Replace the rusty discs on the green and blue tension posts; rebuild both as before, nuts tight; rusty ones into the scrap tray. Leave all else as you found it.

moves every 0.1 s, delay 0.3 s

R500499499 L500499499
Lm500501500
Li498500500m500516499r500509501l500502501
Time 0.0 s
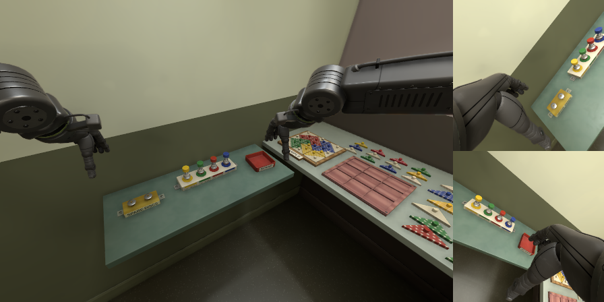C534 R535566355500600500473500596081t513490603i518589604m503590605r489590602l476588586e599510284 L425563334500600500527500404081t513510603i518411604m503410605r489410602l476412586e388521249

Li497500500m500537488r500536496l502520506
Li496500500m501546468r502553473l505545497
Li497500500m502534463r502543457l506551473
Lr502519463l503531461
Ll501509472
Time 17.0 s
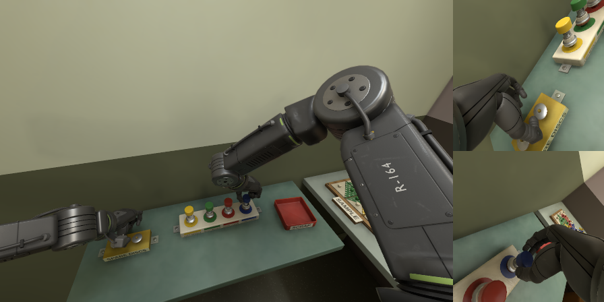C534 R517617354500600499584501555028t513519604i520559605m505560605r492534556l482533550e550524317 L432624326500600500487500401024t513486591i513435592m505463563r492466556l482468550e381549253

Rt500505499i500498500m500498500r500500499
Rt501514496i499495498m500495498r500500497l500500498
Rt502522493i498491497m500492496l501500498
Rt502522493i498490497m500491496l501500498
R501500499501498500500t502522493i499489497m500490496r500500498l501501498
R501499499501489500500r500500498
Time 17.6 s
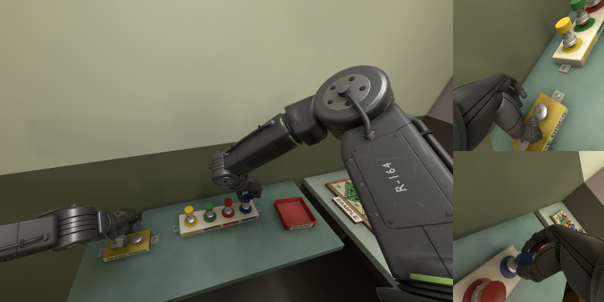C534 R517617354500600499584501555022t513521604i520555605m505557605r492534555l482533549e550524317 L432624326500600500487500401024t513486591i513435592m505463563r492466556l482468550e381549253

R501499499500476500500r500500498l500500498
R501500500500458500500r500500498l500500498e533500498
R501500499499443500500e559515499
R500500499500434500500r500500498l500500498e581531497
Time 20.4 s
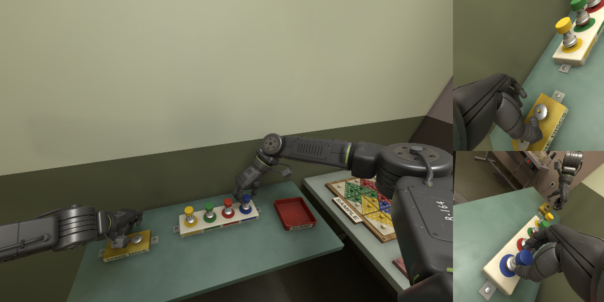C534 R517618354501600500405501469028t515520605i521560606m505560605r491536547l482535543e589555313 L432625326500600500487500401024t513486591i513435592m505463563r492466556l482468550e380549253

R498498496500555503500r500500502e507497494
R498498497500559502500r500500502l501499502e504514499
R499498500502566502500m500501500l500500501
R499497503503571501500r500500501l500500501
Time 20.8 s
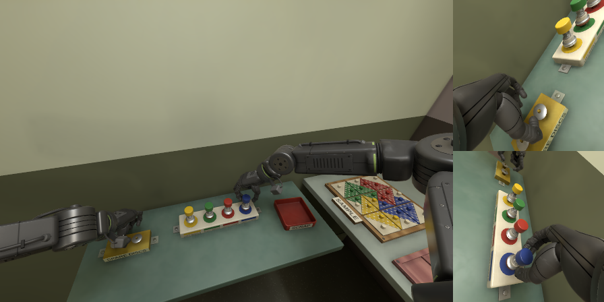C534 R518618354503600500409503540033t513517605i520562605m505561605r491534553l482533547e596546308 L432625326500600500487500401024t513486591i513435592m505463563r492466556l482468550e380549254

R499496503504573501500r500500501e466502523
R499497502503574500500e448485529
R499498501502574499500e432468530
R500498500501573498500e418453525
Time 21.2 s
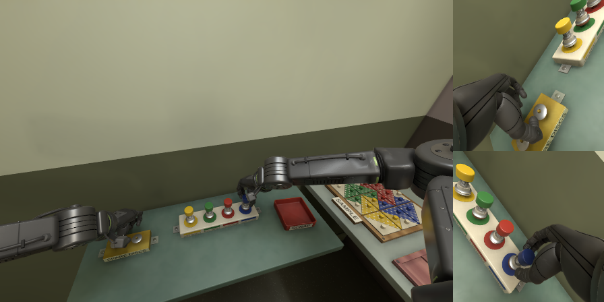C534 R517618353501600497456503590033t513516605i520562605m505562605r492534555l482533550e595550309 L431625326500600500487500401024t513486591i513435592m505463563r492466556l482468550e380549254

R501497500502571498500t500504500i500496500m500497500e414447515
R502496500502560498500t500505500i500495500m500496500e425455506
R502495501502547498500t500505500i500494500m500496500e442470501
R502496500501529498500t500505500i500494500m500496500e464485500
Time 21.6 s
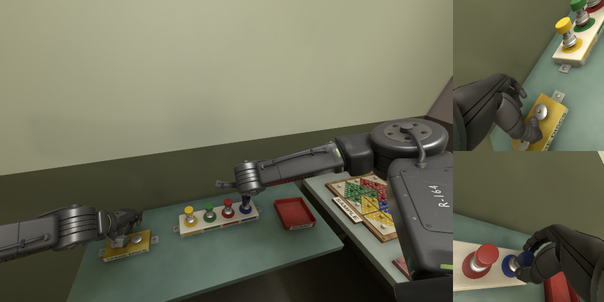C534 R516618354498600498536503593033t513516605i520562605m505562605r492534555l482533550e577543318 L432625326500600500487500401024t513486591i513435592m505463563r492466556l482468550e380549254

Rt500502500i500494500m500496500e481494500
Ri500498499m500499500
Rt501511497i499495498m500497499r500500499l500500499
Rt502520494i499492497m500493497r500500497l500500498
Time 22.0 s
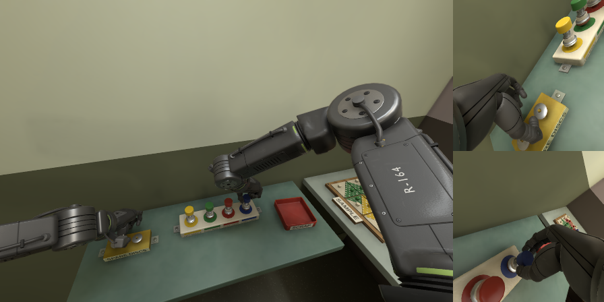C534 R517617354499600500581500559024t513521605i520557606m505558605r492534555l482533550e557531319 L432625326500600500487500401024t513486591i513435592m505463563r492466556l482468550e381548254

Rt503524492i498489497m499491496l501500498
R501499499500493500500t502520493i499490497r500500498l501500498e499495498
R501499500500482500500t502519494m500492497r500500498l501500498
R501499500500465500500t502518494r500500498e516488494
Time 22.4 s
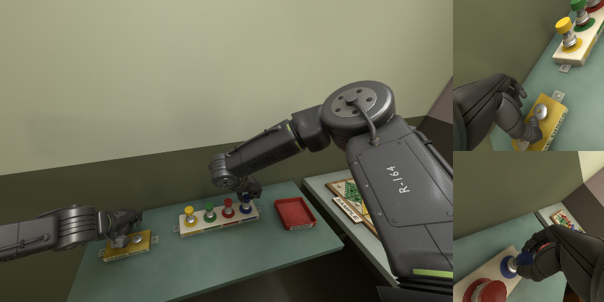C534 R517617354500600500583500555021t513522604i520555605m506557605r492534554l482533549e555530319 L432625326500600500487500401024t513486591i513435592m505463563r492466556l482468550e381549253

R501499500500449501500t502517495m500493498r500500498l500500498e535493492
R501499499499437501500t502517495i498491498r500500498l500500498e559510492
R500499499500431501500t502517495i498492498m500494498r500500498e578530489
R501499499500429501500r500501498l500501498e584546484
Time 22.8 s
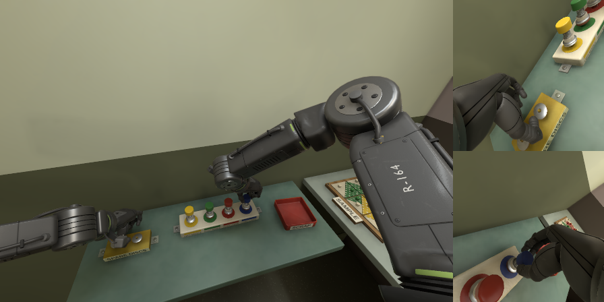C534 R517617354500600500573500569020t513523604i521555605m505556604r492534551l483533547e557528318 L432624326500600500487500401024t513486591i513435592m505463563r492466556l482468550e381548254

R501499499501428501500t502516495e581552477
R501499499502429501500r500501499e568550474
R502499499502431501500r500501499l500501499e547534477
R502499499502434501500
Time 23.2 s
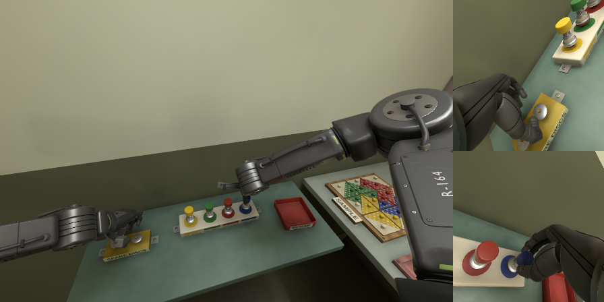C534 R517618354500600498508502600021t513522604i520555605m505556605r492534549l482533545e578534315 L432625326500600500487500401024t513486591i513435592m505463563r492466556l482468550e380549254

R501499500501439502500
R501498501501444502500
R501499502501443502500
R500499501500439502500
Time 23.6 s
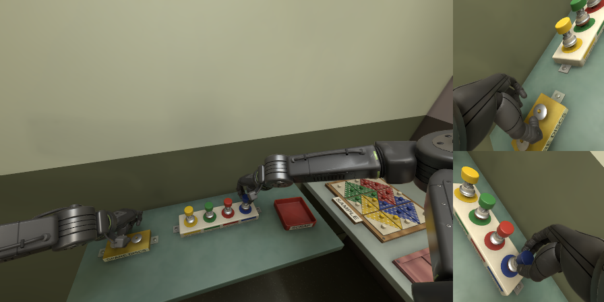C534 R517618353502600498435503576020t513523604i520556606m505557605r492535548l482535543e596546308 L432624326500600500487500401024t513486591i513435592m505463563r492466556l482468550e380549254

R500499500499433503500t500514496r500501499e477524518
R499498500499430503500
R499498499499435504500
R499498499499446503500t499513496
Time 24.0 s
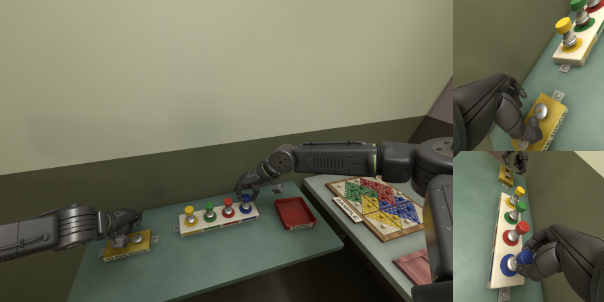C534 R517617354503600500402503521021t515523604i520556606m505557605r492535548l482535543e596550309 L432624326500600500487500401024t513486591i513435592m505463563r492466556l482468550e381548254

R499498499499464502500t499506499i499495499m500497499
R499498499499483501500t501500500i500501500m500500499
R500499499500500500500t500499500m500501500
R500499499500513500500t500499500i500502500m500502500e508497497
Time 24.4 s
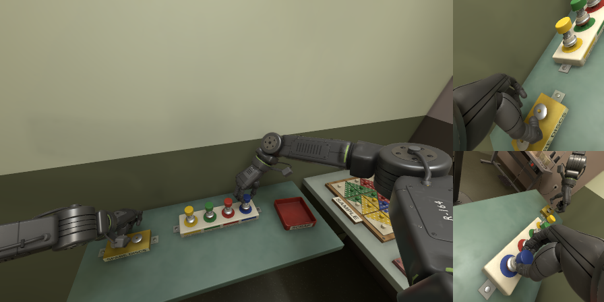C534 R517617354500600500413501451021t514523604i520556606m505557605r492536547l482535543e585556315 L432625326500600500487500401024t513486591i513435592m505463563r492466556l482468550e381548254

R500499499500530500500t499499500i500502500m500502500
R500499499500548500500t500497500i500503500m500503500e531488482
R501499499500561500500i500503500
R501499499500567500500m500501500
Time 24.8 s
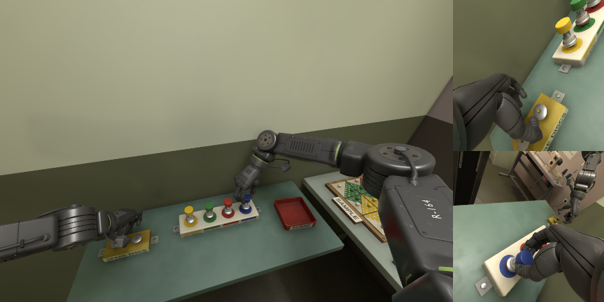C534 R517617354500600500418500443025t515521605i520558606m505558605r492536547l482535543e583557316 L432625326500600500487500401024t513486591i513435592m505463563r492466556l482468550e380548253

R500498498500565501500t499498500i500502500r500499504l500500502
R499498497501560502500t498498500r500499503l500499503
R498498496500555502500m500501501r500498506l500498505e507487493
R498498496500557502500i499500500r500500503e505506497
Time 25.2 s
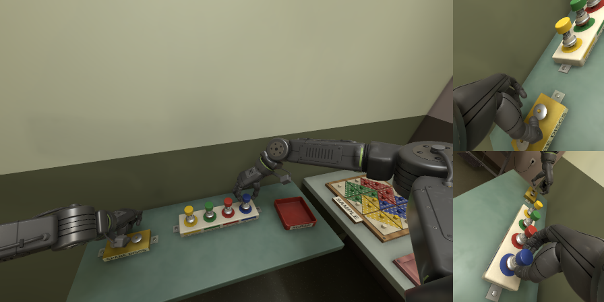C534 R517617354502600500400502500030t515518605i520562606m505561605r492536547l482535543e593552310 L432624326500600500487500401024t513486591i513435592m505463563r492466556l482468550e380548253

R498498499501563501500r500500503l500500502e499518504
R499497502503570501500l501500501
R499496503504573501500r500500502l501500501e471506521
R499497502503574501500l500500501e456493527
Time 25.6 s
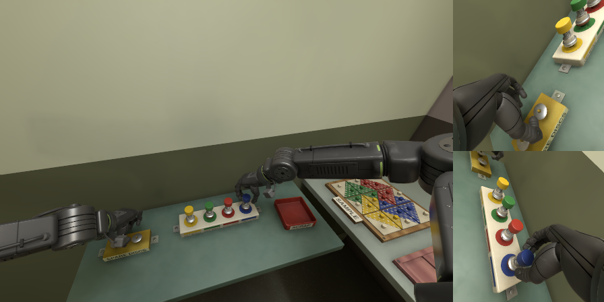C534 R517618353502600498421503561033t513517605i520563606m505562605r492534552l482533548e597547307 L432624326500600500487500401024t513486591i513435592m505463563r492466556l482468550e381548254

R499498501502573500500l500500501e439477530
R499498500501573499500r500499501l500500501e424456527
R501498500501573498500t499501500i500497500m500498500e413443519
R502496501502565497500t500505500i500493500m500494500e417449510
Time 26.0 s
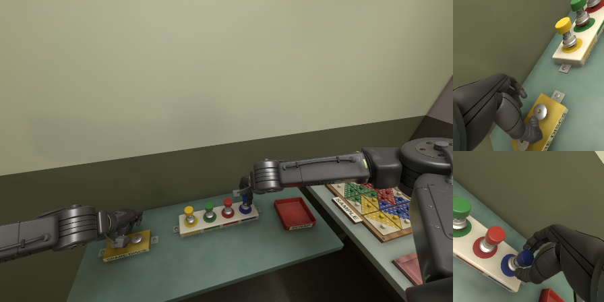C534 R517618354500600498488502599033t513517605i520563606m505562606r492535554l482533549e590550312 L431625326500600500487500401024t513486591i513435592m505463563r492466556l482468550e380549254

R503495501502554497500t500505500i500493500e433463503
R502495501502536498500t500505500i500492499m500494499e455479500
Rt500504500i500498499m500500499
R501498499500508499500t500503499i500496499m500497499
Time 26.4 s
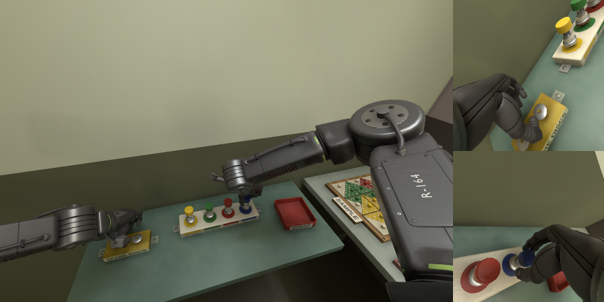C534 R517618353498600498562502578029t513518605i520560606m505560606r492534555l482533550e566535319 L432625326500600500487500401024t513486591i513435592m505463563r492466556l482468550e381548254

Rt501509497i499494498m500494498r500500498l500500499
Rt502515496i499491498m499491498l500500498
Rt502515496m499492497r500500497l501500498
R500499499500497500500t502515496l501500498
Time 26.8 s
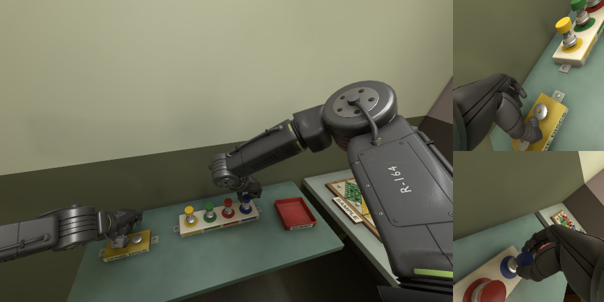C534 R517617354500600500583500556023t512521605i520556606m506558605r492534555l482533550e556530319 L432625326500600500487500401024t513486591i513435592m505463563r492466556l482468550e381548253

R501499499500487500500r500500498l501500498e502492497
R501499499500473500500r500500498l500500498
R501499499500455500500t501513497m500494498r500500498l500500498
R500499499500441501500i499493498r500500498l500500498e549503492
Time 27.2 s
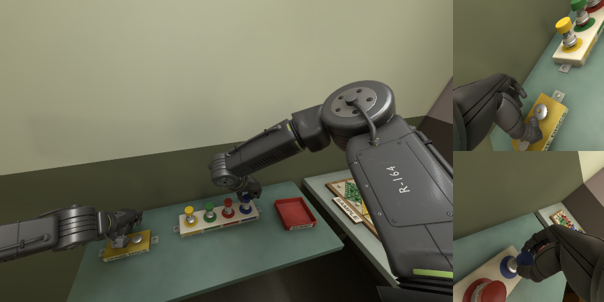C534 R517617354500600500583500556021t513522604i520555606m505556605r492534552l483533548e555530319 L432625326500600500487500401024t513486591i513435592m505463563r492466556l482468550e381548253

R500499498499433501500t500514496r499500498e571522490
R500499498500429501500t501516496i499492498r499501498l500501498e583541486
R501499498501428501500t501515496m500493498e582551480
R501499499501429501500r500501499e574552475
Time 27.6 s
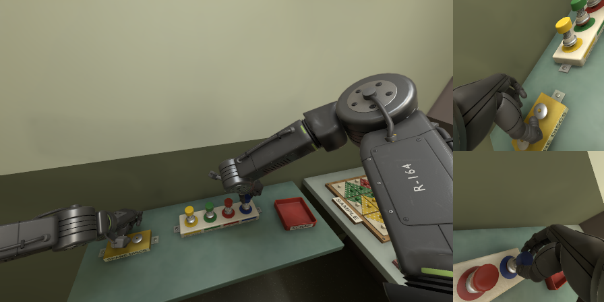C534 R517617354500600500553500585021t513521604i520554606m505556605r492533550l482533545e563527317 L432625326500600500487500401024t513486591i513435592m505463563r492466556l482468550e381549254

R502499499501431501500i498491497r500501499l500501499e554541476
R502499500501433501500
R502499500501438502500
R502499501501443502500
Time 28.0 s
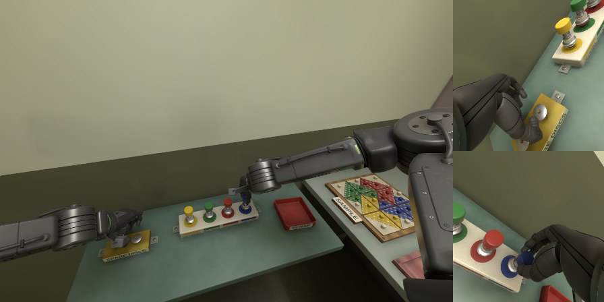C534 R516617354501600498475502597020t512523604i521555606m505557605r491534548l482534543e588541312 L431624326500600500487500401024t513486591i513435592m505463563r492466556l482468550e380548253

R501499501501444503500
R501499501501441502500
R500499501500436503500e482527516
R500499500499431503500
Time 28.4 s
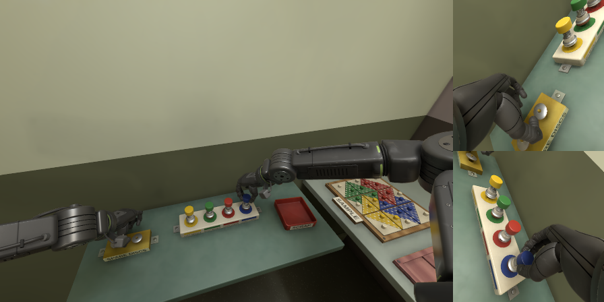C534 R517617353502600499417503556021t513523604i520555606m504557605r492535547l482535543e597546307 L432624326500600500487500401024t513486591i513435592m505463563r492466556l482468550e381548254

R500499500498432503500
R499499499498441503500t498513496i498489497r500501499e460513524
R499498499498456502500t498508497i499492498m501495498
R499498499499476501500t500502500i500498500m500499500r500500501
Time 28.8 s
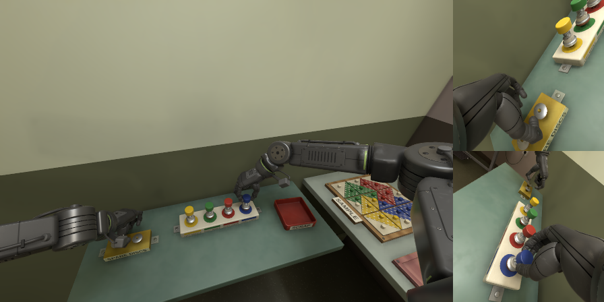C534 R517618354503600501401503490020t515523604i520556606m505556605r492535547l482535543e592554311 L432625326500600500487500401024t513486591i513435592m505463563r492466556l482468550e381549254

R500498499499494500500t501500500i500501500m500501500r500499501
R500499499499509500500t500499500i500502500m499501500
R500499499500523500500t500499500i500502500m500502500
R500499499500541500500t500498500i500503500m500503500e527492485
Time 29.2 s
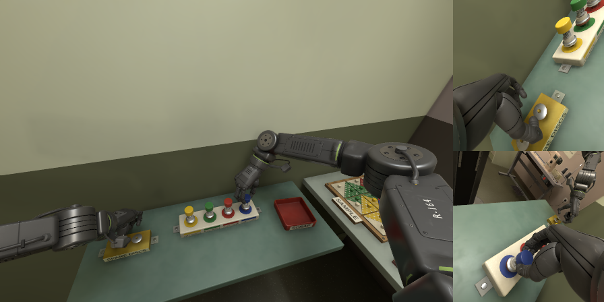C534 R517617354500600500420500439022t515522604i520556606m505557606r492536547l482535543e582557317 L432625326500600500487500401024t513486591i513435592m505463563r492466556l482468550e381549254

R500499499500556500500t499496500i500505500m500504500r500500502l500500501
R501499499500565500500t498496500i499503500r500500503l500498504
R501499498500567501500m501501500r500499503l500499503e525475481
R499498498501563502500i500500499r500498503l501498503
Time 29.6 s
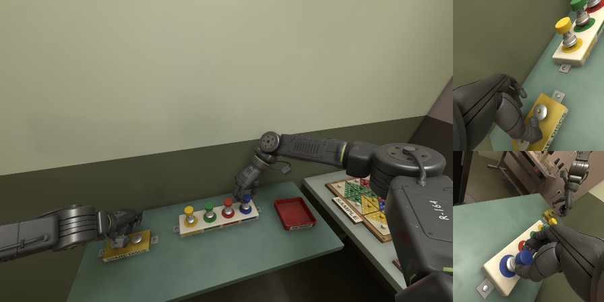C534 R517617354501600500410501457026t515520605i521559606m505559606r492535548l482535543e586556315 L432625326500600500487500401024t513486591i513435592m505463563r492466556l482468550e381548253

R498498496500557502500t499500500r500498503l501499503e507481492
R497498496500555502500t499500500r500500502e507502495
R498498498500560502500r500500502e501516501
R499498501502567501500l500500501
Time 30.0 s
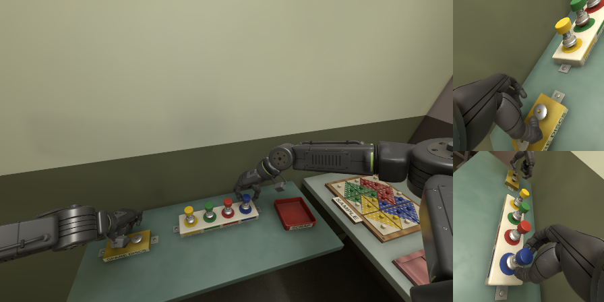C534 R518618355503600500404503529033t514517605i520562606m505562606r492534551l482533546e595548308 L431625326500600500487500401024t513486591i513435592m505463563r492466556l482468550e380548254

R500496503503572501500r500500501l500500501
R499496503504574501500r500501501e462499525
R499497501503574500500l500500501e445483530
R499498500502573499500e430463529
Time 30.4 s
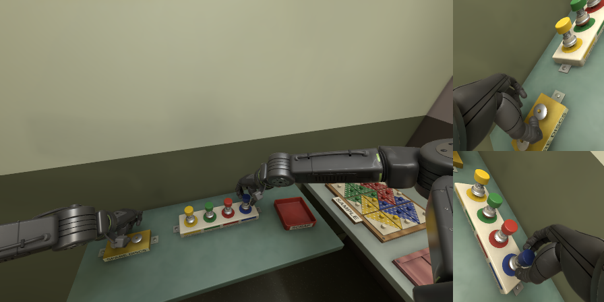C534 R517618353502600497442504581033t513517605i520562605m506562606r492533554l482532549e596550308 L432624326500600500487500401024t513486591i513435592m505463563r492466556l482468550e380548254

R500499500501573498500e415447523
R502497500502569498500t500505500i500496500m500494499e415445513
R503495501502559497500e426457505
R502495501502543498500t500505500i500496501m500497500e446474501
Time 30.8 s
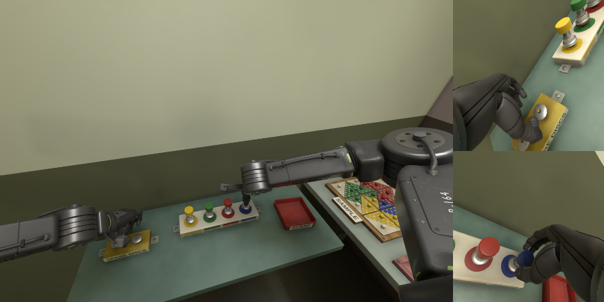C534 R516618354498600498520502598033t513517605i520562605m506562606r492534555l482532550e582546316 L432625326500600500487500401024t513486591i513435592m505463563r492466556l482468550e380548254

R501496500501526498500t500505500i500496500m500501500e467485499
Rt500499500i500495500
Rt500499500i500494500
Rt500504499i499498499m500497499
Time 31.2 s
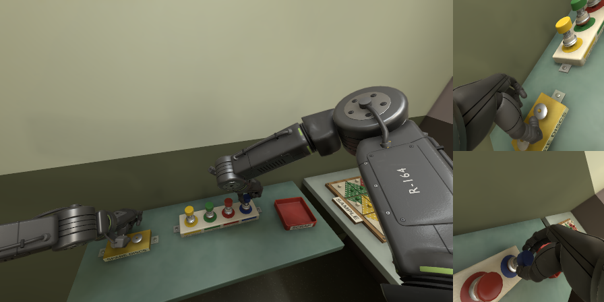C534 R517617354499600500577501564025t513521605i520559605m506558606r492534555l482532550e559531319 L432625326500600500487500401024t513486591i513435592m505463563r492466556l482468550e381548254

Rt501510498i499497499m500495499r500500499l500501499
R501500499500499500500t501509498r500500497l501500498
R501500499500491500500i499496499l501500498e501495498
R501500499500479500500t500509498i499495499m499496499l501500498
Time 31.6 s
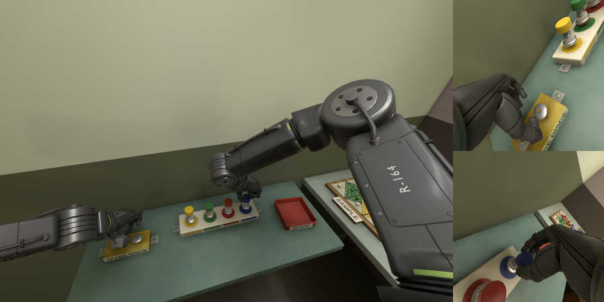C534 R517617354500600500584500555024t512520605i521555606m506559605r492534555l482532550e555530319 L432624326500600500487500401024t513486591i513435592m505463563r492466556l482468550e381548254

R501499500500462500500t500511497i499494498m499495498r500500498l500500498e519488493
R501500499499446500500r500500498l500500498e540497493
R501500499499435501500t500512497r500500498l500500498e563515492
R501500498499430501500t500514497r500500498l500501498e582533488
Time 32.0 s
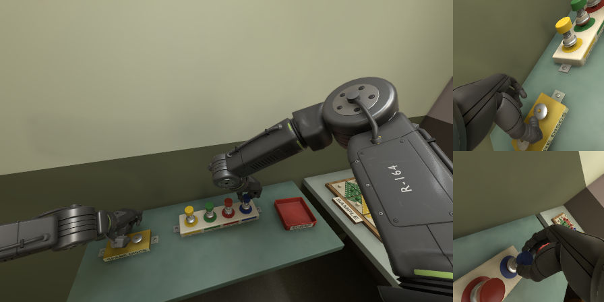C534 R517617354500600500578500562022t513522605i520556605m505557605r492534552l483533548e556528318 L432625326500600500487500401024t513486591i513435592m505463563r492466556l482468550e381548254

R501499498500428501500t500515496i499494498m500495498r500500498e586547482
R501499499501428501500t500515496i499493498m500494498r500501498l500501498e577552477
R502499500502430501500m500493498e563548475
R503499500502432501500l500501499e544532478
